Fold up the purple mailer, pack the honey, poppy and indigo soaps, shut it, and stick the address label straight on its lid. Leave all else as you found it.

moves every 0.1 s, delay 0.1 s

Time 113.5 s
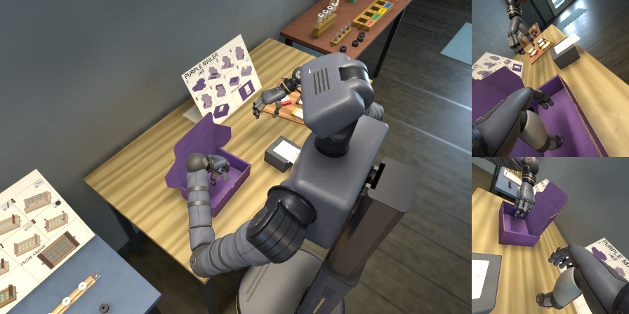C551 R531753510479597491405478479066t515506624i521587625m504587625r487588621l472590609e623719475 L480765435500600500449500414060t514491624i524416625m506416625r490459566l479461560e475739341

R533505538497531497500 L486488479503498498500
R533505538497531497500 L486491477503498498500
R533505538497531496500 L485493477504497498500
R532505539497531496500 L484495477505497497500
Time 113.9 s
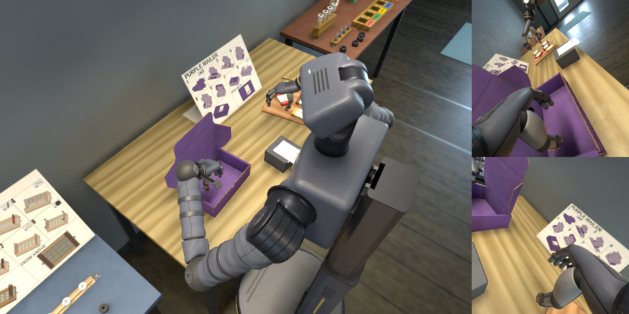C551 R546754527481598496405482525066t515506624i521587625m504587625r487588621l472590609e631719468 L474760426502600505452506413060t514491624i524416625m506416625r490459566l479461560e472738332

R532505539498532497500 L484496477505497497500
R532506538498532497500 L484496477505497498500
R532506538497531497500 L485495476505497498500
R533505539497531497500 L485495476505498497500e506498474
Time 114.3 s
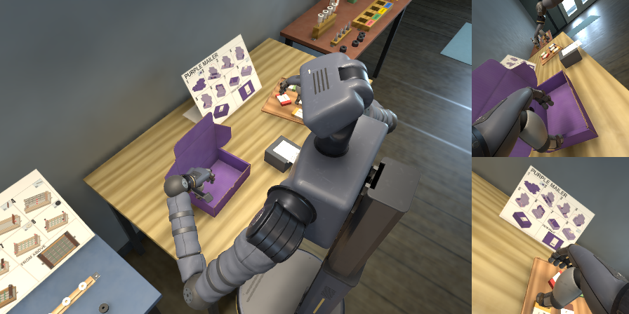C551 R560756544485599501426488566066t515506624i521587625m504587625r487588621l472590609e633719465 L468758416506599514456515411060t514491624i524416625m506416625r490459566l479461560e473738320

R532506539497532496500 L485496477505498497500
R532507539497532496500 L484496477505497498500
R532509540497532497500 L484496477505497498500
R532512539497532497500 L485495477505497497500
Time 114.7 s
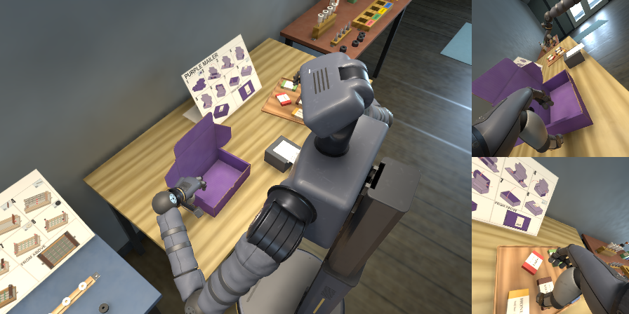C551 R575758561491600503463494593066t515506624i521587625m504587625r487588621l472590609e630719468 L461756406508597522461523411060t514491624i524416625m506416625r490459566l479461560e475736308

R531514539497532496500 L485495476505497497500
R531517539497531496500 L484496476505497498500
R531518539498531496500 L484496477505498498500
R530519538498530497500 L485496478505498497500
